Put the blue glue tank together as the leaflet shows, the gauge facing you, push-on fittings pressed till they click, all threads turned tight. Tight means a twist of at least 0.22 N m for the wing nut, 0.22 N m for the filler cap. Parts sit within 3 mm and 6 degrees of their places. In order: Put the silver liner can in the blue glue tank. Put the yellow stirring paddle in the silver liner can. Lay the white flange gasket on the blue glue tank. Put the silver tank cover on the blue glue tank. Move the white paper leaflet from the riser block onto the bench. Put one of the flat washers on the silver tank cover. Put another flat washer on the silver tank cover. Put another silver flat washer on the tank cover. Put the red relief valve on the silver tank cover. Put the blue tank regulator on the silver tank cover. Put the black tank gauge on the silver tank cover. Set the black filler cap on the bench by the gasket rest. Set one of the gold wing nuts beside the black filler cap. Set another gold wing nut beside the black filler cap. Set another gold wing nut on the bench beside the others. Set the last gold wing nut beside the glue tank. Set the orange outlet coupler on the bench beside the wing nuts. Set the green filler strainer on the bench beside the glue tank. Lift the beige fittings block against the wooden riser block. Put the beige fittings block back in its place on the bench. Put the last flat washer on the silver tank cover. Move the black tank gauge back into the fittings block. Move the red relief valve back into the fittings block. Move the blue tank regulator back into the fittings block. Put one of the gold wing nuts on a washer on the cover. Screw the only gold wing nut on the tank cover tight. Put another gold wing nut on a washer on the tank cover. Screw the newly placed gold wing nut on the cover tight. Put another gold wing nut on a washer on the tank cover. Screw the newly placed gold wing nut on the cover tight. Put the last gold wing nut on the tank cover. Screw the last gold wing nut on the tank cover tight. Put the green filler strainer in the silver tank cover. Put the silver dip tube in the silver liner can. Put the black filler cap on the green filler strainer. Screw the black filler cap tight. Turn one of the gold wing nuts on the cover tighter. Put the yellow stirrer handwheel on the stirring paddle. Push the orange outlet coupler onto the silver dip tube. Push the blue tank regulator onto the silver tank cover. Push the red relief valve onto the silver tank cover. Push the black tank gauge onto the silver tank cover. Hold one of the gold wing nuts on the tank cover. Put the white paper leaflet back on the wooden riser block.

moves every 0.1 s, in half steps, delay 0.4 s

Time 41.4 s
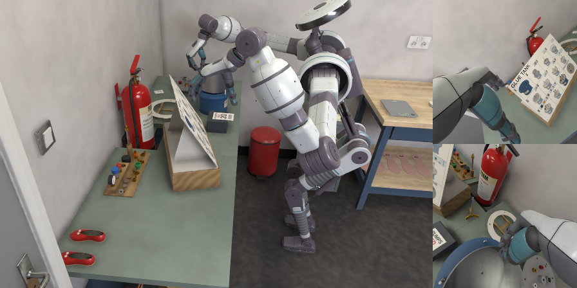C535 R484684715527596506406528479000t522548653i532563654m506564654e572662791 L502634524500600500597501475119t521514652i530370654m506370654e591667483

R500512498501500496500
R495518495502500493500
R493520496502500493500
R495512497
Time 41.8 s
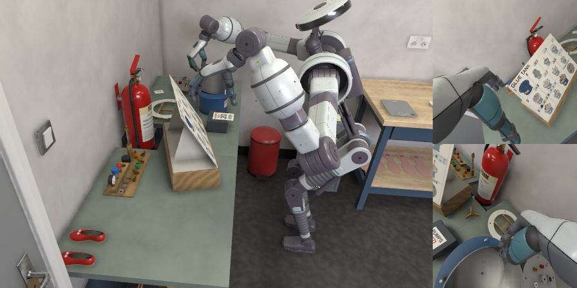C535 R485685716527596507406528479000t522548653i532563654m506564654e574663792 L502634523500600501597501475119t521514652i530370654m506370654e591667483

R498504500
hold
hold
R498516499501500496500e498500499
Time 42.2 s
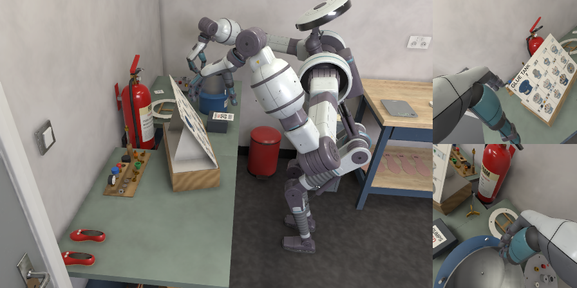C535 R485687715529595508407530479000t522548653i532563654m506564654e572664791 L502634523500600500597501475119t521514652i530370654m506370654e591667483

R493538498502500491500e497510497
R493556498501500489500e497518495
R493560498502500491500
R498560499
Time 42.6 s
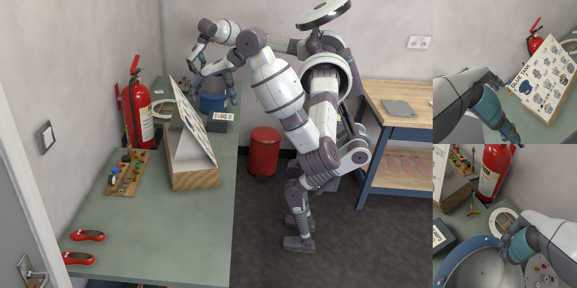C535 R484689715530595508407531479000t522548653i532563654m506564654e572664791 L502634523500600500597501475119t521514652i530370654m506370654e591667483

R500554498501500496500
R500542500
R500532500
R500518500
